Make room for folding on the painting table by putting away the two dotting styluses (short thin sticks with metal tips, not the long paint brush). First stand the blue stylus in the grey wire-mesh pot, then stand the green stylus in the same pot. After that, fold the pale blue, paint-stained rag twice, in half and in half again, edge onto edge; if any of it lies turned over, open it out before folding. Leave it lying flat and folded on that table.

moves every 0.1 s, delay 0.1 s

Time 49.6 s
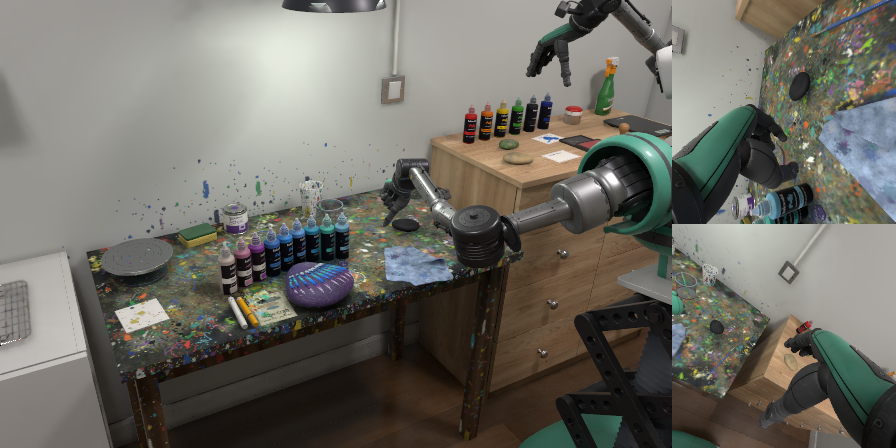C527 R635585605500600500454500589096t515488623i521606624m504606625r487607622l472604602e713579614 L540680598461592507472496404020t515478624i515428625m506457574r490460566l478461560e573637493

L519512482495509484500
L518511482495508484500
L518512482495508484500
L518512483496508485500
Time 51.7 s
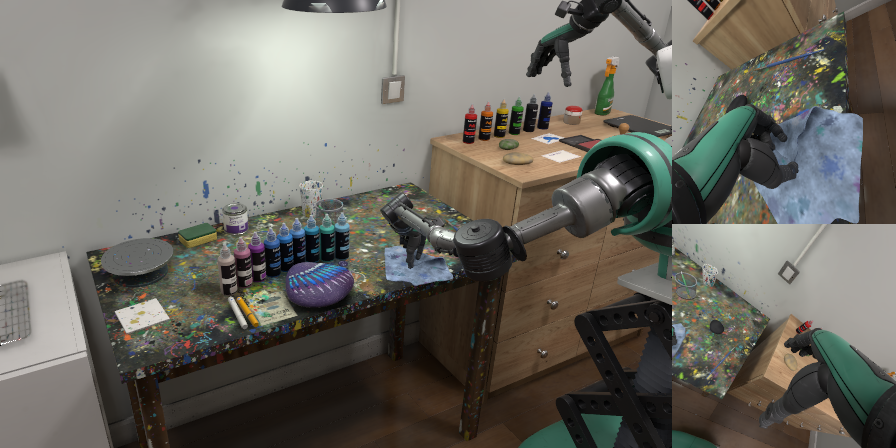C527 R635585605500600500454500589096t515488623i521606624m504606625r487607622l472604602e713579614 L557704585500600501452501412019t515477624i515429625m506457574r490460566l478461560e575643491

L501503499t503470489i504530489m500500497l501500497
Lt503471488i504528488m500500497r500500497
Li504521491m500500497r500500497l501500497
L500501499i504521491m500500497r500500497
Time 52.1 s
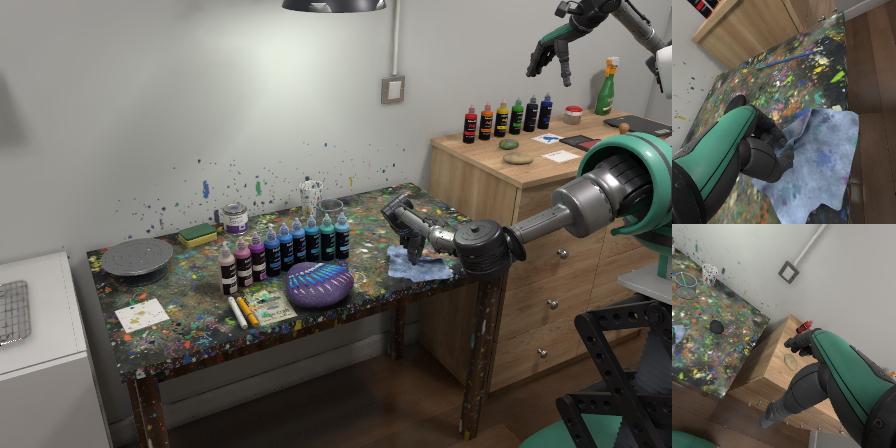C527 R635585605500600500454500589096t515488623i521606624m504606625r487607622l472604602e713579614 L557705585500600500452500413000t517461621i518443621m506457570r490460562l479461556e575643491

L500502499t501478490i502522490m500500497r500500497l500500498
Lt502476489i504523489m500500497r500500497l500500498
L500503500t502475489i504524489m500500497l500500498
Li503525488r500499498l500499498
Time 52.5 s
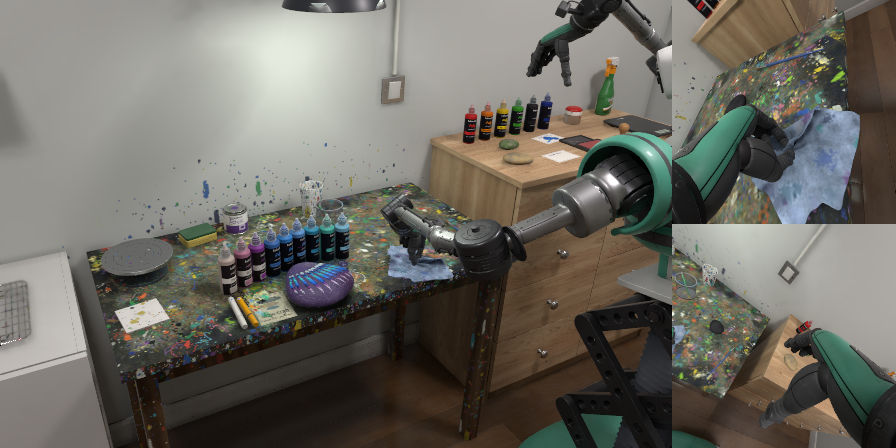C527 R635585605500600500454500589096t515488623i521606624m504606625r487607622l472604602e713579614 L557705585500600500452500413000t517461621i517443623m506457566r491460559l479461553e575643491

Lt502474488m500499498
Li505526487
Lt503473487m500499499r499499499l500499499
L500503499m500499499
Lt502472486i505527486r499499499l500499499
L499503500r500498499
hold
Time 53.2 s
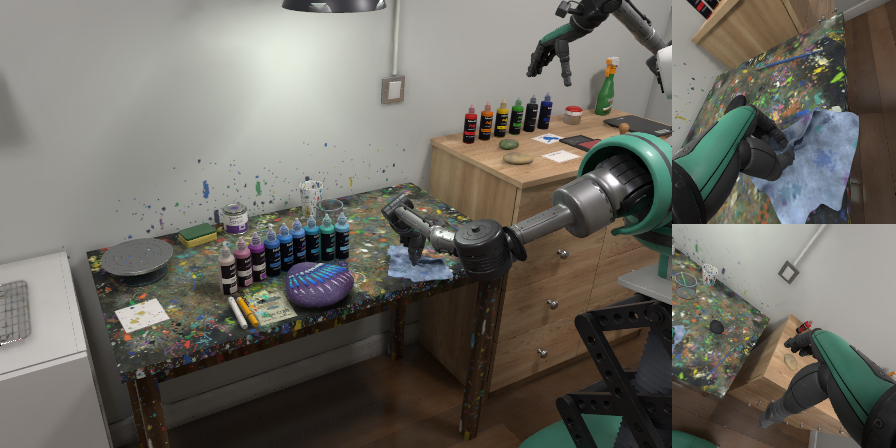C527 R636585605500600500454500589096t515488623i521606624m504606625r487607622l472604602e713579614 L557705585500600500451500413000t517461622i516444623m506455563r490459556l478459551e575643491

hold
L502493503501500499500t502471486
L504483507503500498500
L507474513504500497500
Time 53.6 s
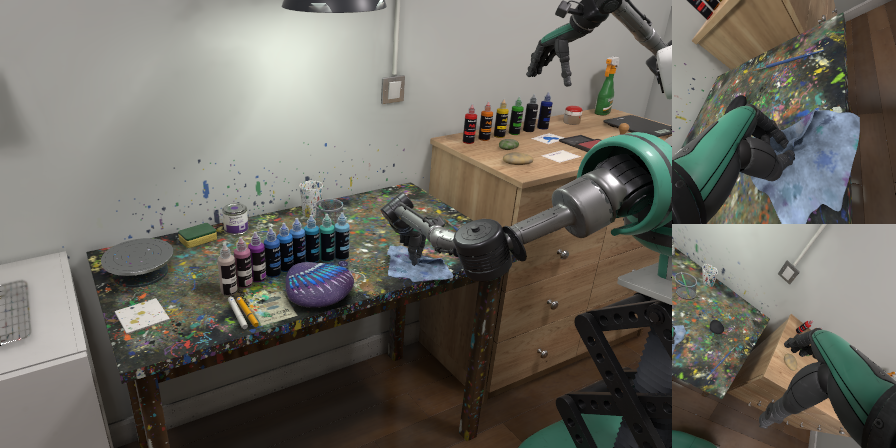C527 R635585605500600500454500589096t515488623i521606624m504606625r487607622l472604602e713579614 L557704586501600501452501413000t517461622i517444624m506455563r490457556l478459551e575643491

L510469518505500497500t503471486i506528485
L513470522506500497500
L515477525506500497500i506529485
L516493528506500497500t503471485
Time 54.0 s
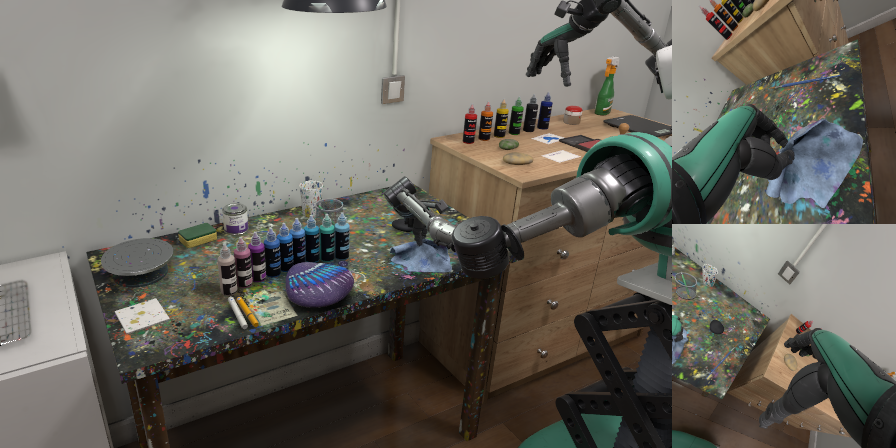C527 R635585605500600500454500589096t515488623i521606624m504606625r487607622l472604602e713579614 L561692593505600508452509413000t516460623i516443624m506455563r490457556l478459551e575643493

L517509529506500497500
L515521527506500497500t503470485i506530484
L513527523505500497500
L510526517505499497500
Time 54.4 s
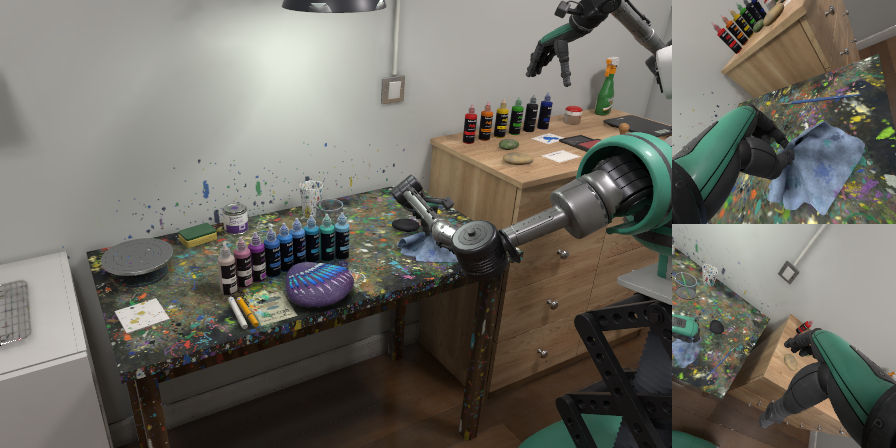C527 R635585605500600500454500589096t515488623i521606624m504606625r487607622l472604602e713579614 L568694606510598517452519414000t516460623i516444624m506455562r490457556l478459551e577649500

L507521512504499498500
L504512506503500499500i506531483
hold
hold
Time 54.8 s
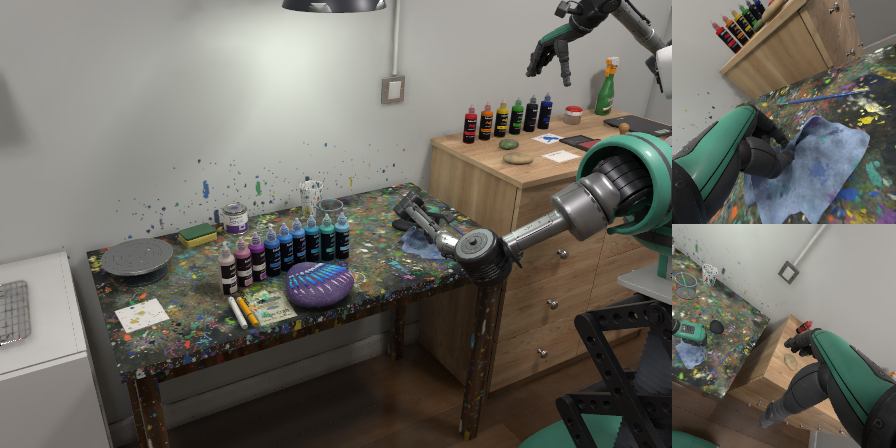C527 R635585605500600500454500589096t515488623i521606624m504606625r487607622l472604602e713579614 L572703612513597522453526415000t516460623i516444625m506455563r490457556l478459551e580656505

hold
hold
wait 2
L494500494498500501500
L487500488497500502500
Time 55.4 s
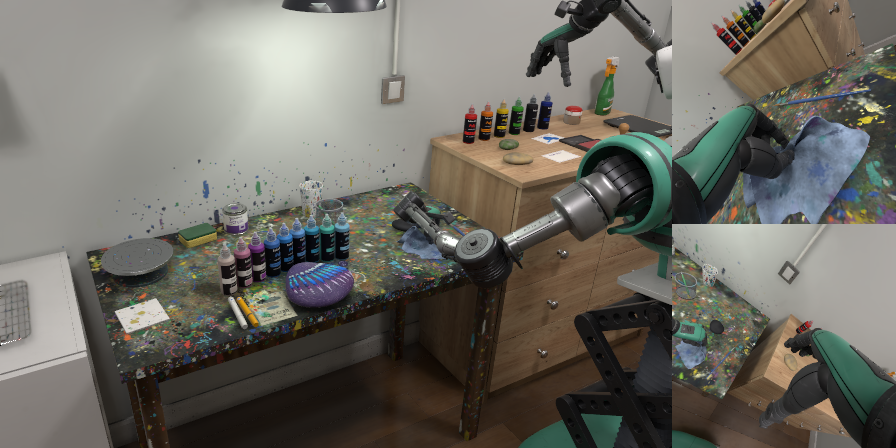C527 R635585605500600500454500589096t515488623i521606624m504606625r487607622l472604602e713579614 L572703612513597522453526415000t516460623i516444625m506455563r490457556l478459551e580656504

L483500484497500502500
L482501482496500502500t503470484e494490492
L480501481496500502500
L480500482496500502500
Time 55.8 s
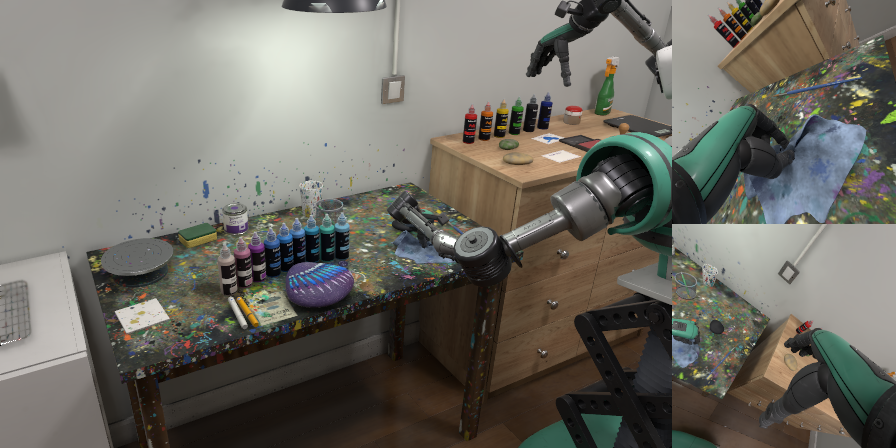C527 R635585605500600500454500589096t515488623i521606624m504606625r487607622l472604602e713579614 L565703605510598518453520414000t516460623i516444625m506455563r490457556l478459551e578653501

L481500482496500502500
L481500481496500503500
L481501481496500503500
L481501482495500502500
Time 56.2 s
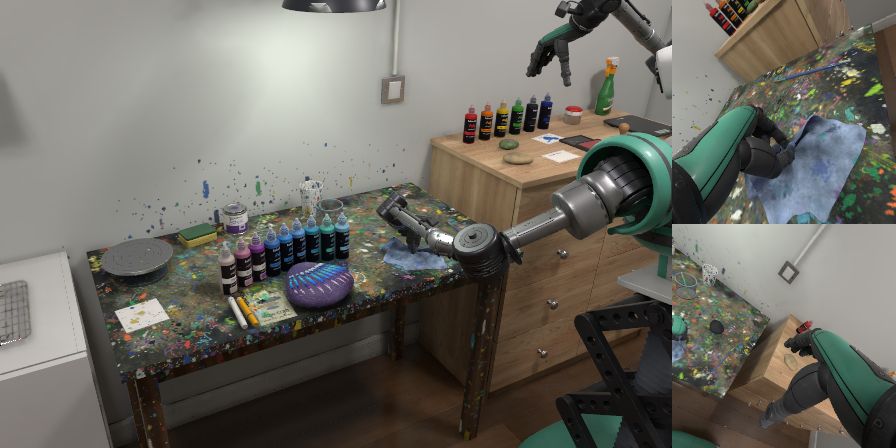C527 R635585605500600500454500589096t515488623i521606624m504606625r487607622l472604602e713579614 L556703597506599512452514413000t516460623i516444625m506455563r490457556l478459551e577649498

L483501483496500502500
L485501486497500502500
L491500492
Lt503469484
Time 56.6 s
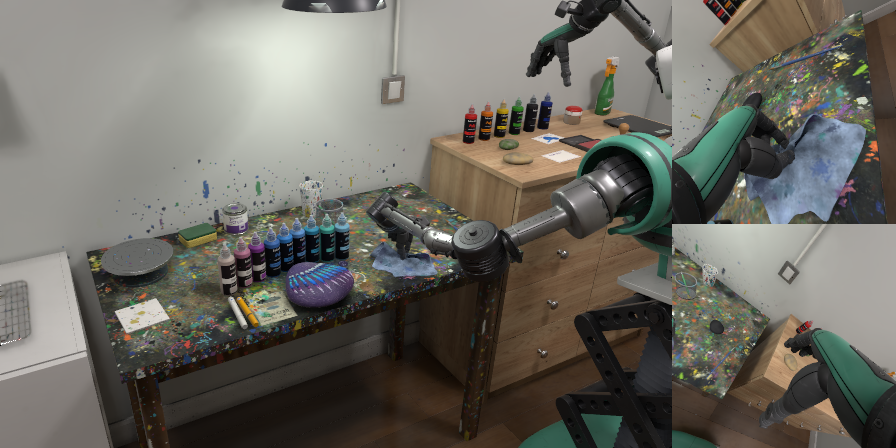C527 R635585605500600500454500589096t515488623i521606624m504606625r487607622l472604602e713579614 L549703589503600507452508413000t516461623i516444625m506455563r490457556l478459551e576647496

L500501500
hold
hold
L501501500499501500500
L501502501496501502500t502474488i505526487m500500501r500500501l500500501
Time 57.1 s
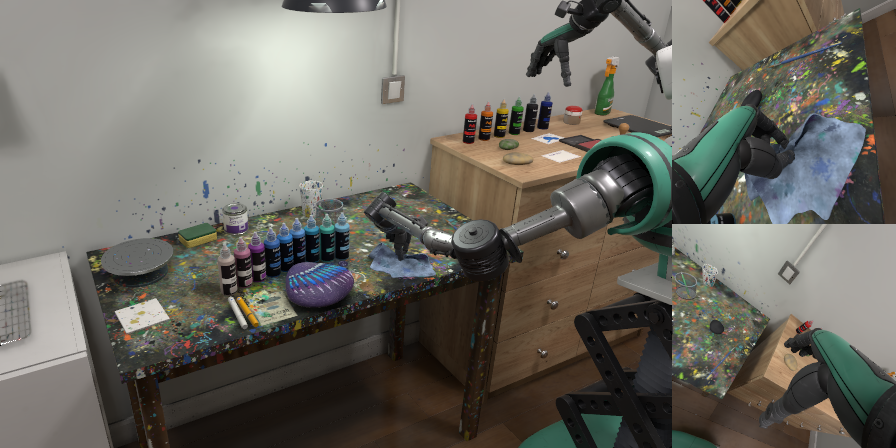C527 R635585605500600500454500589096t515488623i521606624m504606625r487607622l472604602e713579614 L548703589503600506452507413000t516461623i516444625m506455563r490457556l478459551e576647496

L501503501494500504500t500492496i501509496m500502504r500501502
L500504501495500503500t499511500i499491500m500503507r500502506l501502505
L500504500t499517501i499485501m500501510r500502509l501502507
Lt499518501i499483501l501502506
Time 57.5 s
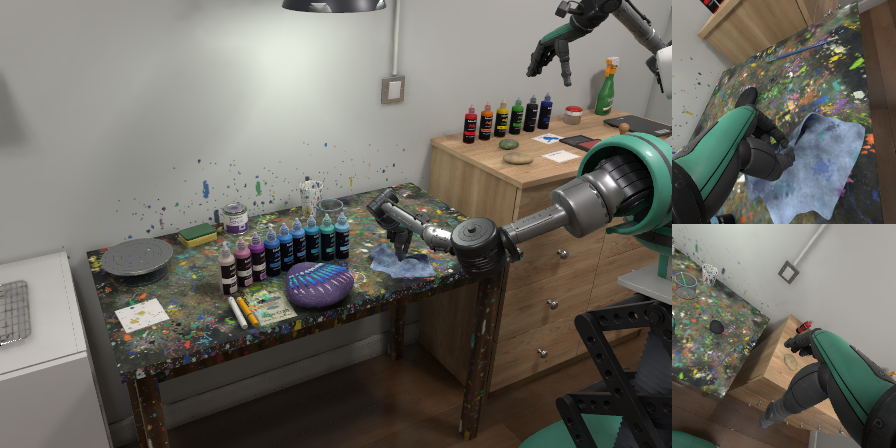C527 R636585605500600500454500589096t515488623i521606624m504606625r487607622l472604602e713579614 L548703589500600500451500413000t516465623i516442624m506458568r490459560l479460554e575646498

Lt499515501i499484501l500501504
Lt499507501i499488501m500499502l500500502
Lt500500501i499491501
L500501500t500494500i499495501
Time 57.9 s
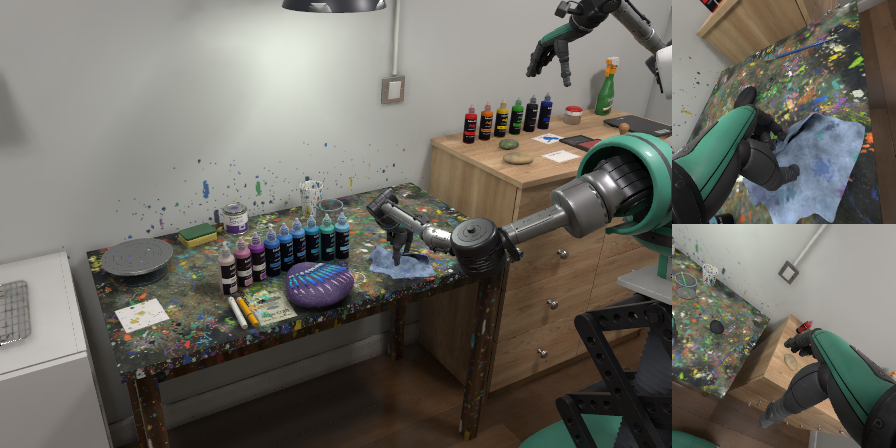C527 R635585605500600500454500589096t515488623i521606624m504606625r487607622l472604602e713579614 L548704589500600500451500413026t515482624i515426625m506456574r490459566l479461560e575646498

L500500500t501487498i501507499m500500498r500500499l500500499
L500493500t501480496i502517497m500500497r500500497l501500497
L500485500t502478493i503523494m500500497
L500477500t501486496i501515496m500500497r500500497l501499497
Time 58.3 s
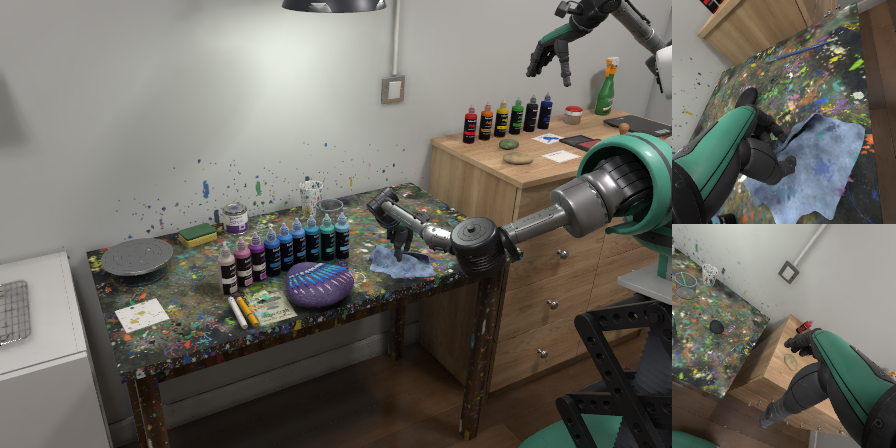C527 R635585605500600500454500589096t515488623i521606624m504606625r487607622l472604602e713579614 L548702589500600499451499413004t516465622i516436623m507456572r490459564l479461558e575646498

L501473500t500496500i500504500m500500497r500500497l501500497
L500473500t500501501i500499501m500500497
L500476500t500502501i500499501m500500497r500500497l500500498
L500486500t500502501i500499501m500500497l500500498
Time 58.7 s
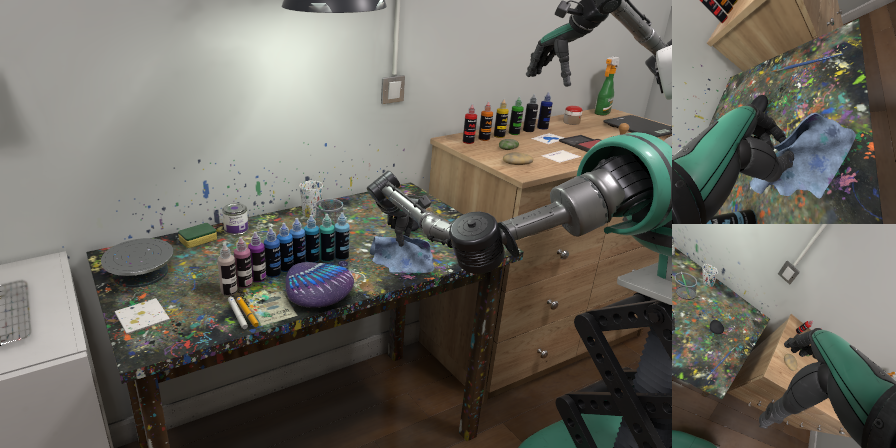C527 R635585605500600500454500589096t515488623i521606624m504606625r487607622l472604602e713579614 L548691589500600500451499413000t516462622i516439623m507456568r490460561l480461555e574642497

L500495500t500502501i499498501m500500497r500499498l500499499
Lt500502501i499498501m500500499r499499500l500499500
Lt500502501m500500502r499499501l500499501
Lm500500503r500500502l500500502
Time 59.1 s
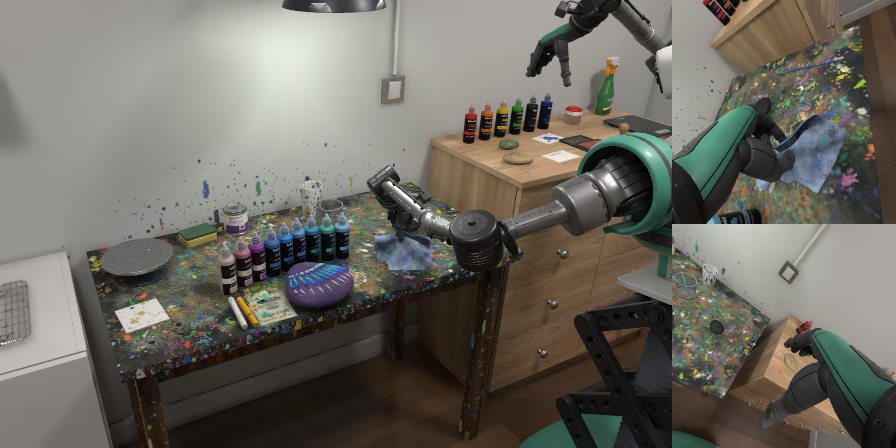C527 R635585605500600500454500589096t515488623i521606624m504606625r487607622l472604602e713579614 L548689589500600499451499413003t515465623i516437625m507456566r490459559l479460553e573641497

Li500499500m500500504r500500503l500501502
Lt500506501i500498501l500501502
Lt500511501i500493501r500500502
Lm499500502r500500502l500500502
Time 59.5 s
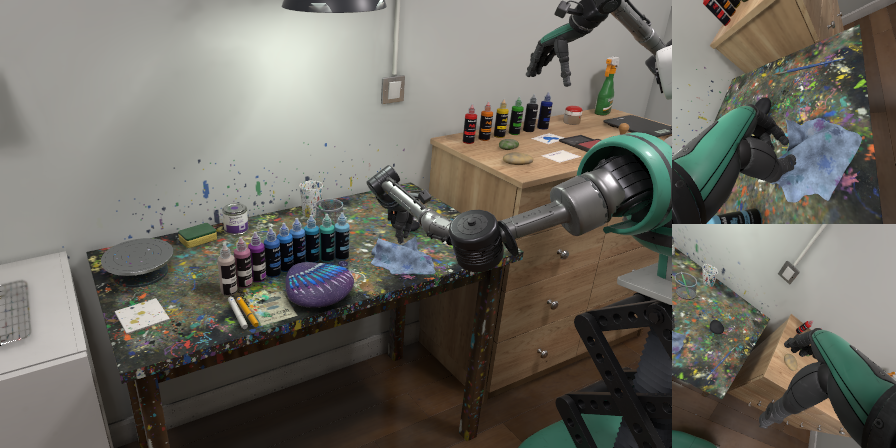C527 R635585605500600500454500589096t515488623i521606624m504606625r487607622l472604602e713579614 L548689589500600500451499413008t515469624i516434625m507456570r490459562l478460556e573641497

Lt500507500r500500502
Lm500500502r500500502l500500502
Lm500500502r500500502
Lm500500502l501500501
Lm500500502r500501501l501500501
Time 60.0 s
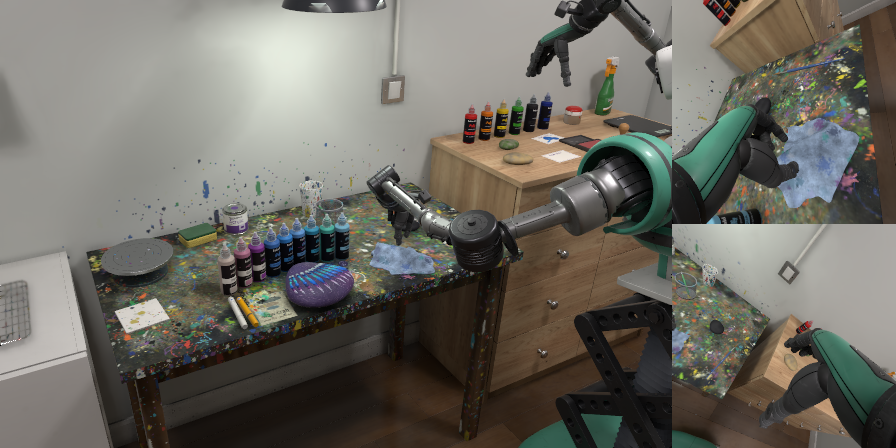C527 R635585605500600500454500589096t515488623i521606624m504606625r487607622l472604602e713579614 L548689589500600500451499413020t515478624i516429626m506456573r490459565l478461558e573641497

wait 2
Ri499500500m500490500r500497501
Ri497500500m500466493r500476499l501488505
Ri495500500m501445471r501442481l504457504
Ri495500500m502452457r502441455l507438480
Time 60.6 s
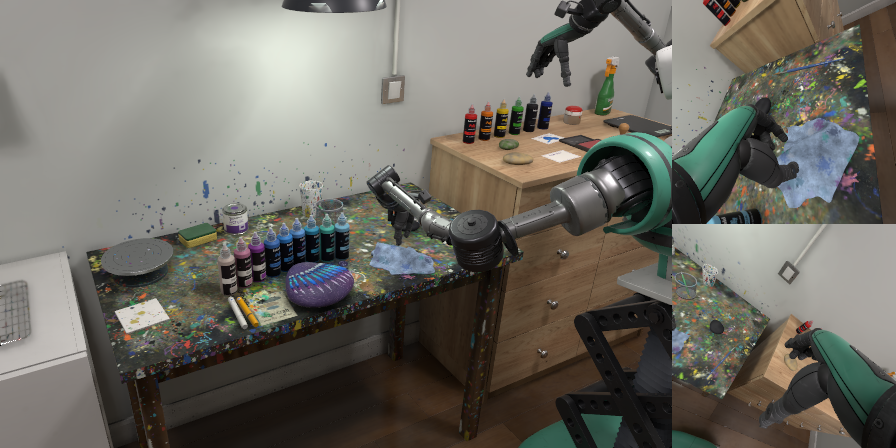C527 R635585605500600500454500589091t515488623i519606624m504582622r487590622l473596606e713579614 L548689589500600499451499413020t515478624i516429626m506457574r490460566l479461559e573641497

Rm501474462r503463450l506451456
Rr502489468l503479457
Rm501498493r501499489l500498479
Rm501500495l500500495
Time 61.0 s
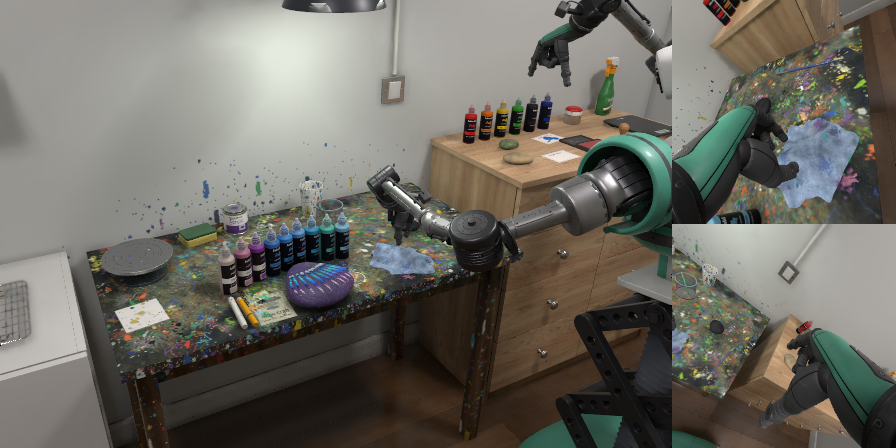C527 R635585605500600500454500589072t515488623i515605624m506544579r490539571l479538565e713579614 L548689589500600500451499413020t515478624i516429626m506457574r490460566l479461559e573641497

R499502499t500502501i500492502r500501496l500501496 Lt500497500i500502500
R492513497499499501500t500508502i500486502m500500497e502500501 L498500499500501500500t500496500i500506499
R484525494498497503500t500512501i500484501e505499502 L495500499t500498500i500502500
R478534491498497505500t500513501i500488500e506497501 L494500499501502500500
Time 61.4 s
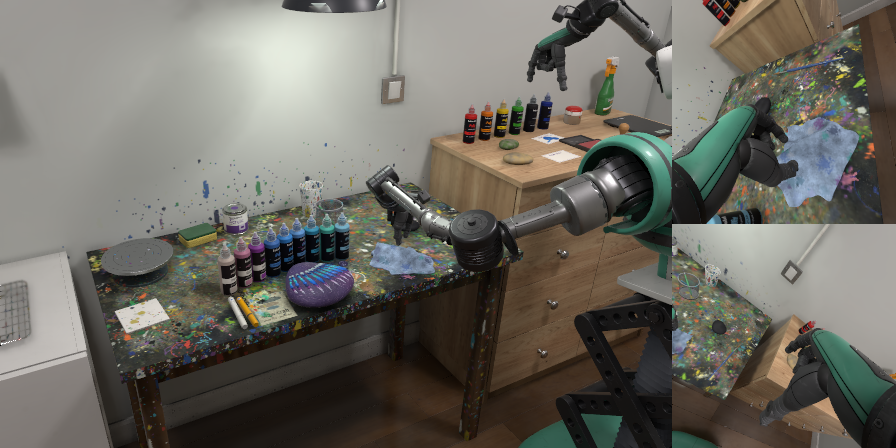C527 R633589604499600500453500588062t515492624i515594626m506544574r490540567l478539560e713579614 L547689588500600500451500413015t515475624i516432625m506457574r490460566l479461559e573641497

R475539490497497505500i500490500e504496499 L494500499501502499500
R474541489497496505500i500488500e501500500 L493500499500502499500
R474542489497496505500t500503498i500489500e493510503 L492500499500502500500i499500500
R474542490496496506500t500507499i500489500e487518505 L493501499501502500500
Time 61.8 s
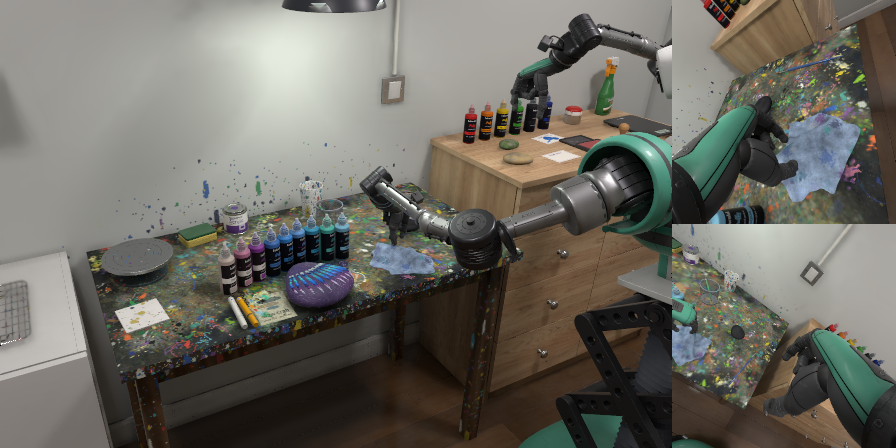C527 R622606599493600495448500585043t515504625i515579626m506544574r490540567l478539560e714578614 L544689588501600500448501415016t515475624i516431626m506456574r490460566l479461559e573642499

R473543490496496506500t500510500i500495500e486521505 L493501499501502500500
R473543489497496506500t500511500i500494500 L492500499501502500500
R474542488497496505500t500511500 L492500498500502499500
R474542489497496505500t500511500 L492500498500502499500
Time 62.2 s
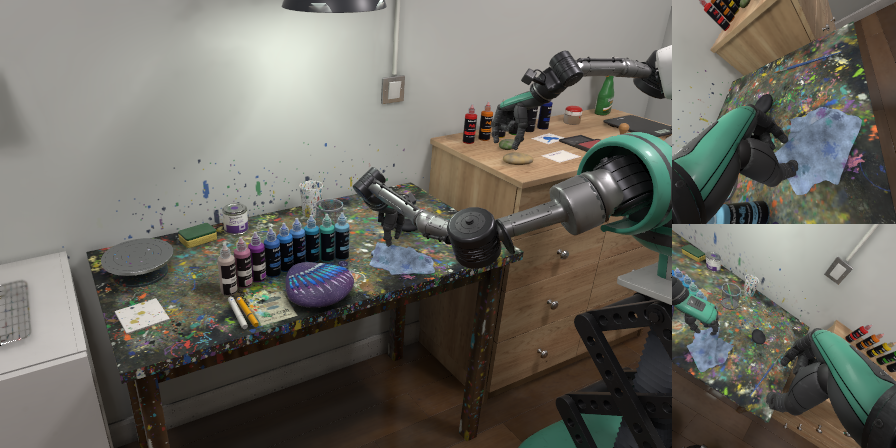C527 R610625595485598490443500582027t515515625i515571626m506544574r490540567l478539560e708587616 L541689588501600502446502416016t515475624i515431626m506456574r490460566l479461559e573642501

R473543490497496506500t500503500i500494499r500500499 L492500499501502500500
R473543489497496506500t501515497i502483495m500500498r500500497l501500498 L493500499501502500500
R474542489497496506500t500503500i500501500m500500501r499500500l501500500 L493500499500502500500
R474542490497496506500m500500501r500500501 L493500499500502500500
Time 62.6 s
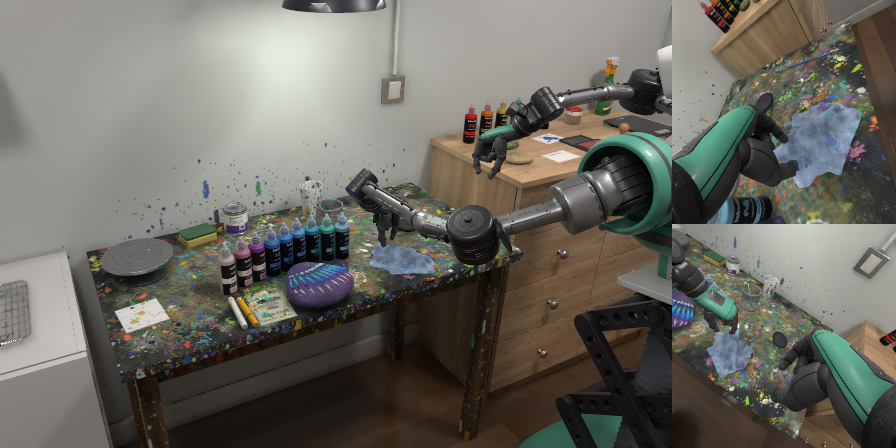C527 R597644590479596484438500578009t516527623i516559623m506544573r490540565l479539558e701598616 L538689587502600502443503418016t515475624i515431626m506456574r490460566l479461559e573642504

R473542490497496506500t499496501e485535495 L493500499501502500500
R473542490497496506500e483541492 L494500499501502500500
R473543490497496505500e486545490 L494500499
R473543490497496506500e486544486 L494500499500501500500
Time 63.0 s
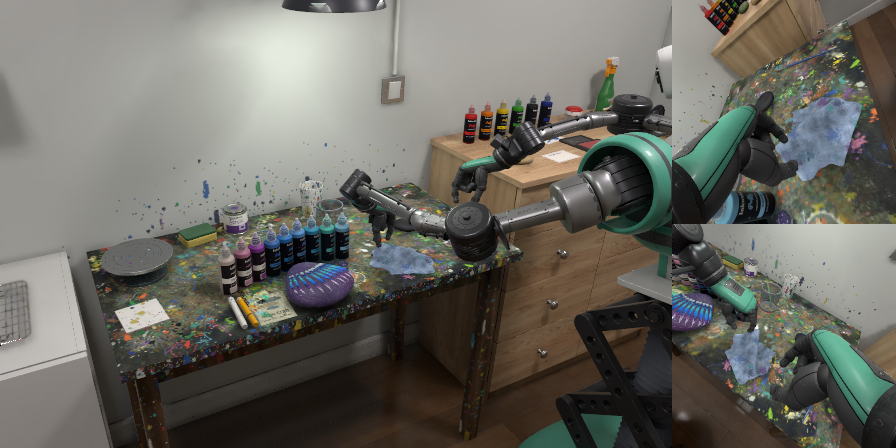C527 R585662585473594477433499574016t515525624i515569625m506544575r490540566l479539559e694613614 L535690587502600503441504420016t515475624i515431626m506456574r490460566l479461559e573642508

R473541490497497506500e488543483 L494500499500502500500
R475539490497497506500e489539480 L495500499
R477537491498497505500e490532479 L496500499501501499500
R481531493499497504500e491525480 L495500499501501499500
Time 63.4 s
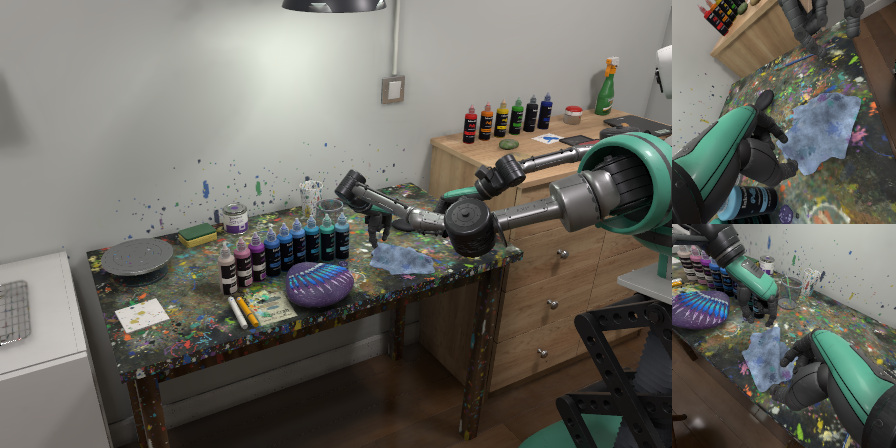C527 R574680581468590471429497571016t515525624i515569625m506544575r490540566l479539559e688631606 L532690586503600503439504421016t515475624i515431626m506456574r490460566l479461559e573642511

R485525495499498504500 L496501499500501500500
R491513498 L498499500
R497504500
hold
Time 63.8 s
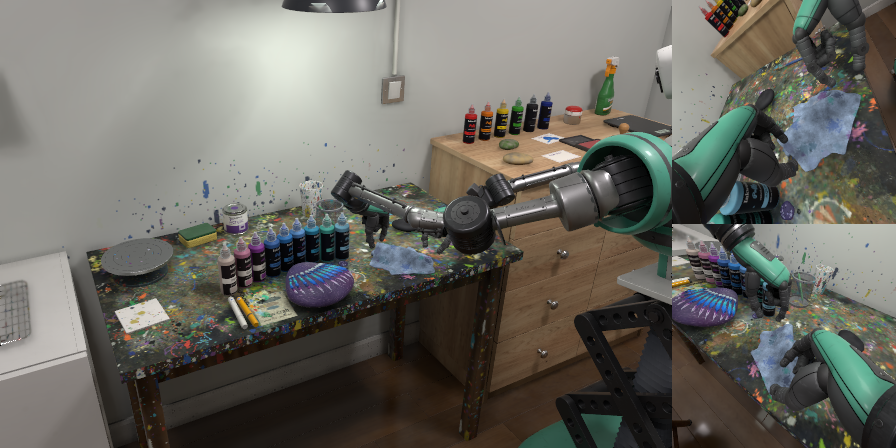C527 R568689578465588469427495569016t515525624i515569625m506544575r490540566l479539559e685639599 L531690586503600504438505421016t515475624i515431626m506456574r490460566l479461559e573641513

hold
R500513501499500500500 L501513499500501500500
R499527501e500520489 L502527498500502500500
R498532501e500522486 L502531498500502500500
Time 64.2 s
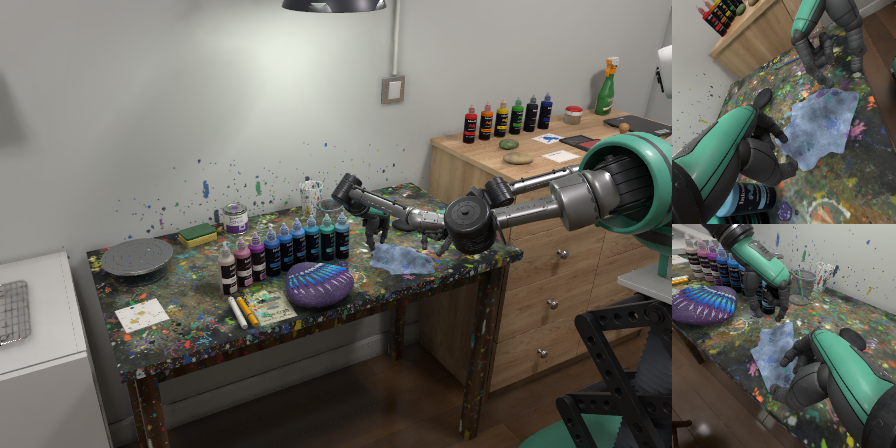C527 R568693579465588469428496569016t515525624i515569625m506544575r490540566l479539559e685640598 L531694586503600504438505422016t515475624i515431626m506456574r490460566l479461559e574641513

R498528501 L502526498501502500500
R499521501 L502520498
R500515501500501500500 L502514499500501500500
R500508500 L501508499
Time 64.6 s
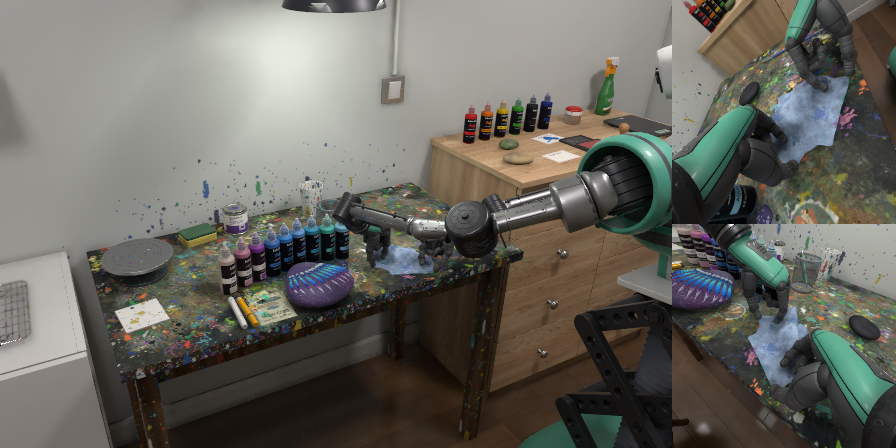C527 R567704579465588468428496569016t515525624i515569625m506544575r490540566l479539559e685647593 L532704585504600505436506424016t515475624i515431626m506456574r490460566l479461559e575645516

hold
hold
Ri499500500 Li501500499
Rt499502501i499497500 Lt500497500i500504499
R498503501t499504500i500495500 L501504501t500495500i500505500
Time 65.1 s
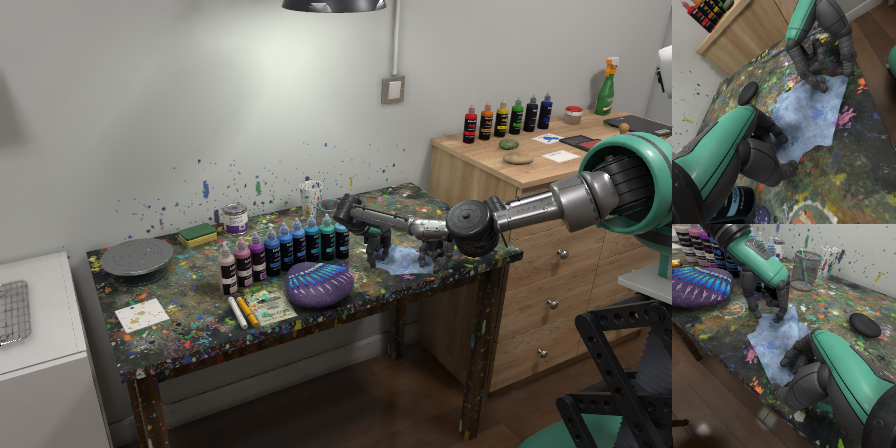C527 R567705579465588468428496569016t516526624i515569626m506544575r490540566l479539559e684648592 L532705585504600505435506424016t515475624i515432625m506456574r490460566l479461559e576645517

R497503502i500494500 L502503502i500503500
R496503503t499506500i500494500 L502504503t501495500i501504500
R496503504i501494500 L502503503t501495500i501504500
R497503504t499505500i501494500 L502503503
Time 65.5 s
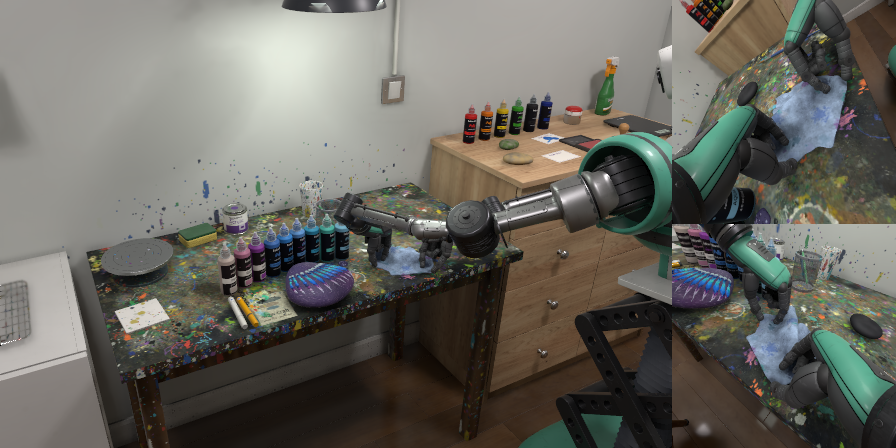C527 R566705580465588468428496569009t516529625i515562626m506544574r490540566l479539559e684647591 L533705585503600504435505424011t515472625i516437625m506456574r490460566l479461559e576645517

R497503504t499506500i501494500 L502504503t500495500i500504500
R497502504t498507499i500494500 L503503503t500495500i500504500
R497502504t498507500i501494500 L503504503t500494500
R497503504t498506499i501494499 L502504503t500494500i500503501
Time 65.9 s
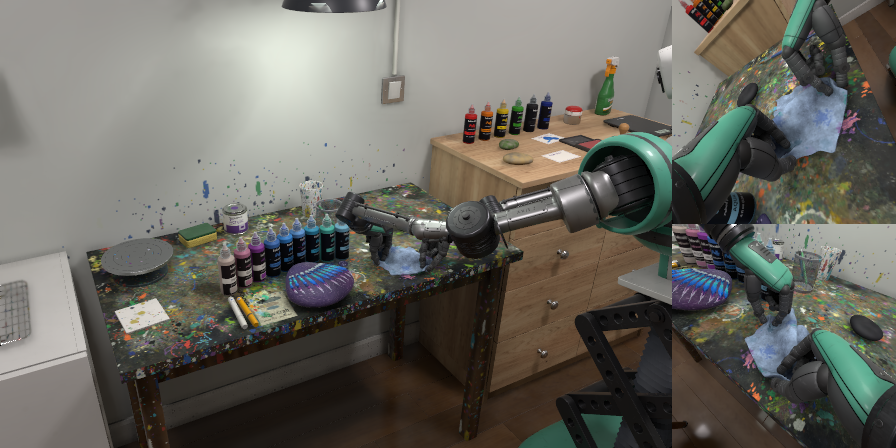C527 R565705581465588468428496569000t517534625i516555626m506544574r490540566l479539559e683647590 L534705587503600504435505424003t515468625i516443625m506456574r490460566l479461559e576646517

R497503504t498506499i501494498 L503503503t500494500i500503501
Rt498509499i501494498 Lt500493499i500504500
Rt498504499 L501504501t500493499i501505499
Rt499511497i501492498m500500499r500500499 L500504501t500492499i501505499
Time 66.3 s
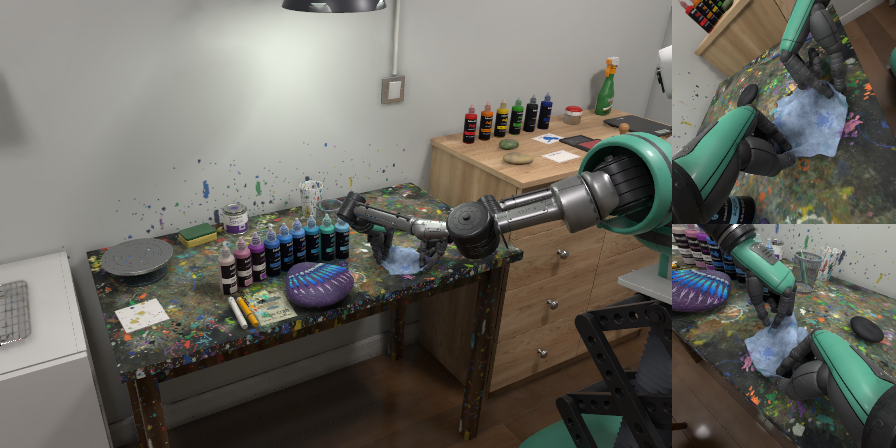C527 R564705582465588468428496569000t517535626i517553626m506544574r490540566l479539559e682646589 L535705587503600504435505424000t515464625i516446626m506456574r490460566l479461559e576646517

Rt500525490i503478491m500500497r500500497l500500498 Lt500496499
Rt502537482i506467482 Lt500489497i501508498
Rt503540480i507465479m500500497r500500497l500500497 Lt502475491i504521491m500500497r500499498l500500498
Rm500500497r500500497 Lt504463482i507532482r500500497
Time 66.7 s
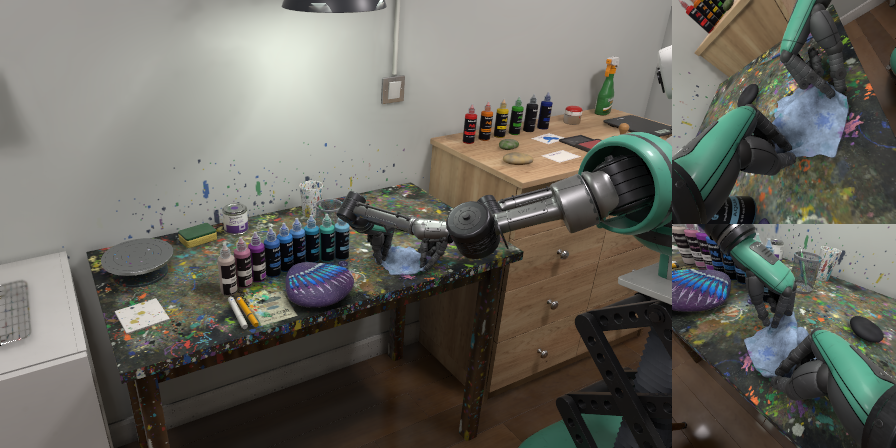C527 R564705582464588468428496569000t518535626i517551626m506544572r490540564l479539558e682646589 L535705588503600504435506424000t515464626i516447626m506456574r490460566l479461559e576646517

Rm500500497l501500498 L500504501t505460479i508535479m500500497r500500497l501500497
R499502502m500500497r500500497l501501498 L500503501m500500497r500500497
R500495504m500500497l500501498 L500496502500499500500m500500497r500500497l501499498
R500486506m500500497r500500497l500500498 L501488503m500500497r500500497l500500498
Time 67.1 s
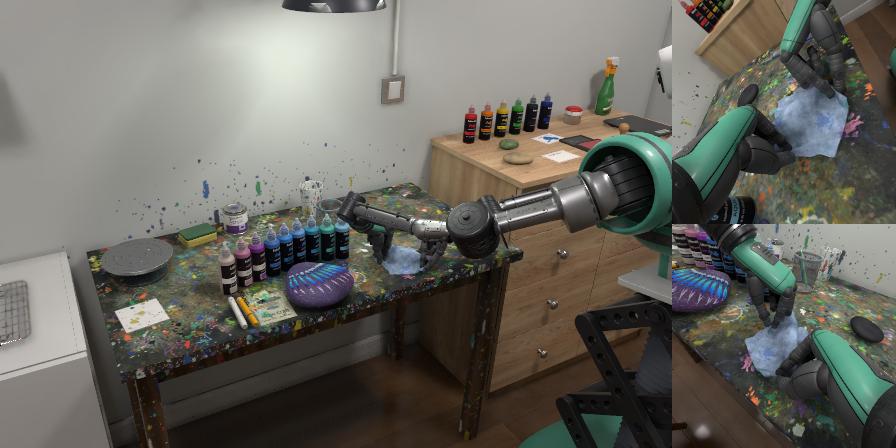C527 R564705582465588468428496569000t517536626i517551625m506544568r491540560l479540555e682646589 L535705588503600504435506424000t515462625i516447626m506456570r490460562l479460556e576646517

R500477507500499500500t503537482i507468482m500500497l500500498 L501479504500498500500t505461480m500500497r500500497l500500498
R501471509500498500500t501530488i505475488m500500497r499501497l500501498 L501472505500497500500m500500497l500500498
R502466512t500522492i503483493m500500497l500501498 L502467508500497500500m500500497r500499497l500499498
R502464516501499500500m500501498 L502465512501496500500m500500497l500499498
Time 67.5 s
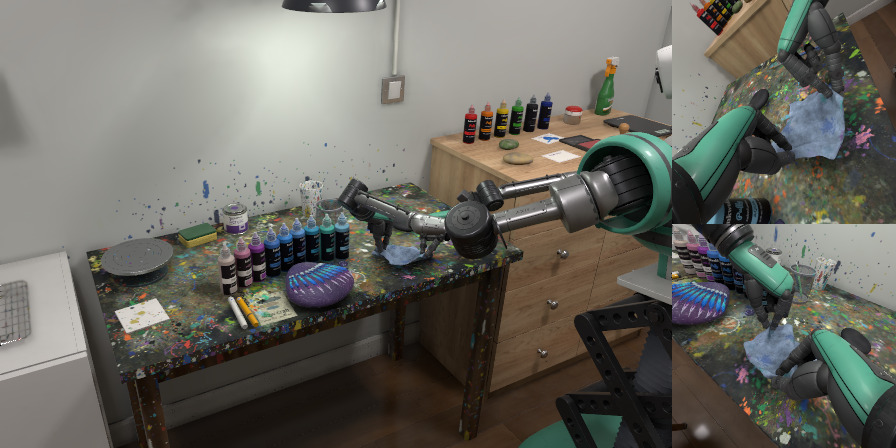C527 R564694585465588468427496568000t517536626i517551626m506544564r490541557l479541552e683643594 L535695590503600504438505422000t515462625i516447626m506456566r490460559l479460553e575645514

R502463521503497500500r500501499l500501499e504480517 L502463515503494499500m500499498
R502461525505496500500r500502499e503476517 L502461516505492499500m500499498r499499499l500499499
R503461528506497499500e503471516 L503461518506492499500l500499499
R503462530506497499500e503471514 L504462521507493499500r500498499
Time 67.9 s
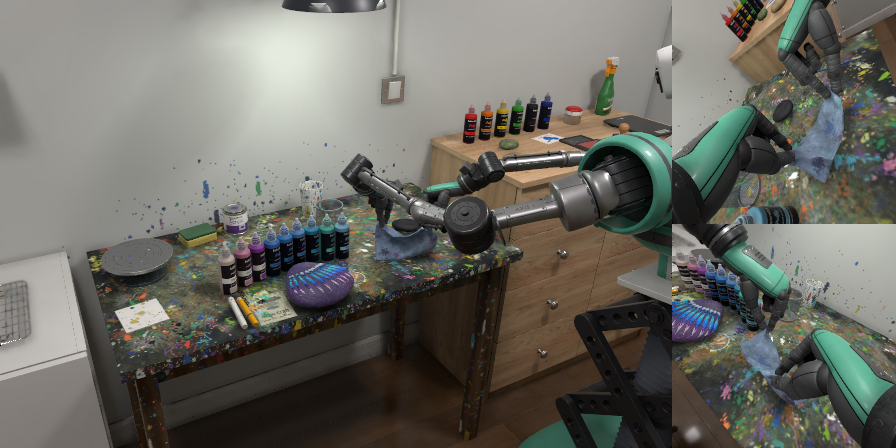C527 R565678595467590471424492565000t518535626i518551626m506545563r490542556l478542551e685635601 L536679597503599510446510416000t515462625i516447626m506455563r490459557l478459551e574641513

R503466534507497500500e504477511 L504466525507492499500
R504471538507497500500 L504471529507492500500
R504477542507497501500e505485508 L505477533507492500500
R505484545506497501500e505485507 L506484536507492500500
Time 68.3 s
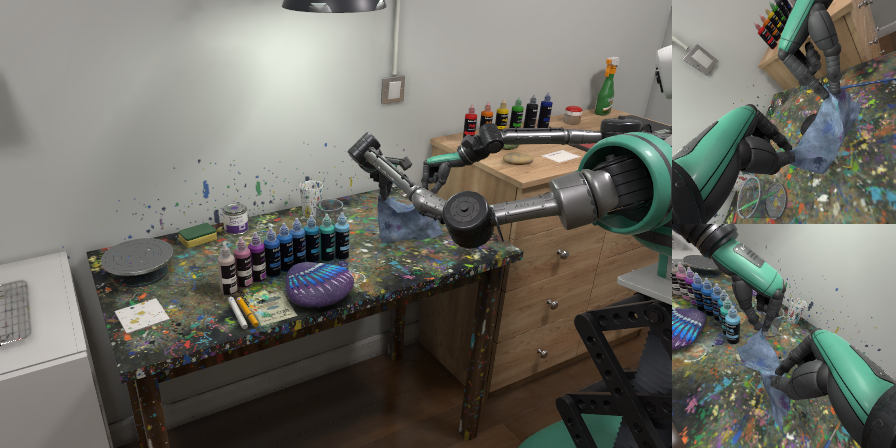C527 R567664611468592479421486560000t518536626i518551626m506545563r490543556l478542551e687625606 L537664609502598520456519412000t515462625i516447626m506455563r490457556l478458551e573639515

R505490543506497501500e503491505 L505490536506493500500
R504493540506497502500e502497502 L505494533506494501500
R503495535505498502500 L505496528506494501500
R503496529505499501500 L504496523505495501500
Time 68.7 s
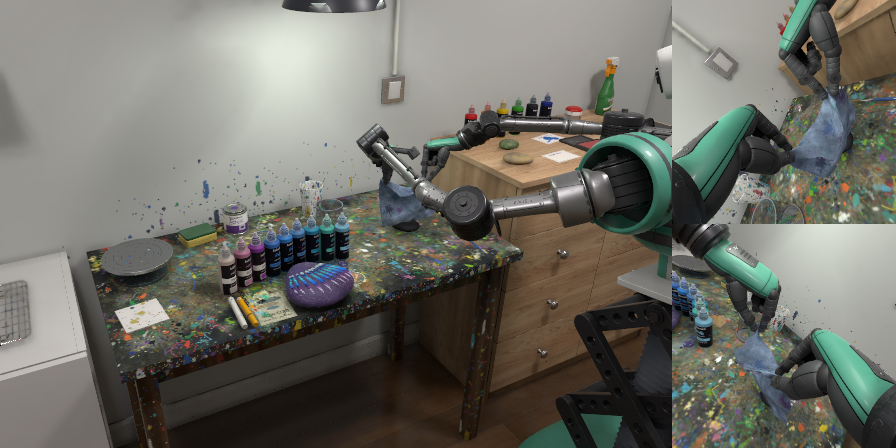C527 R569659629467593486419480555000t518536626i518551626m506545563r490543556l478542551e688621608 L539661624499596529465527410000t515462625i516447626m506455563r490457556l478458551e575639523

R502499516503499500500 L502498514503497500500
R501499506
hold
R500500499
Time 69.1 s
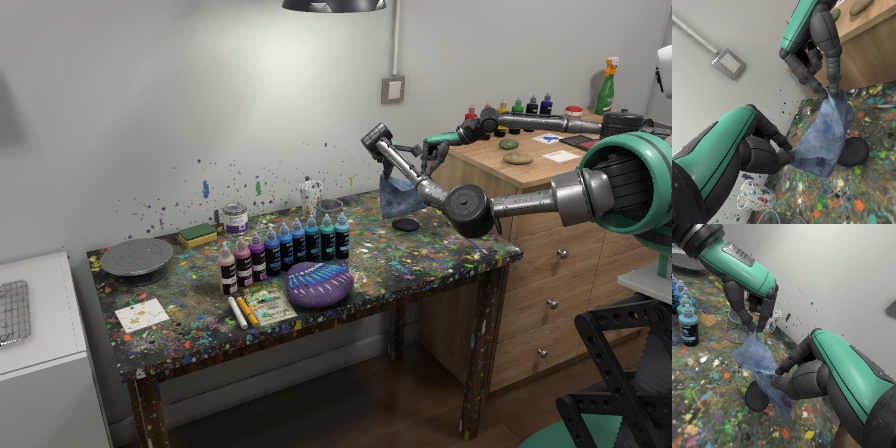C527 R569659636467594488418478553000t518536626i518552626m506545563r490543556l478542551e687621607 L540660629498595532468530410000t515462625i516447626m506455563r490457556l478458551e576640526

hold
hold
hold
hold
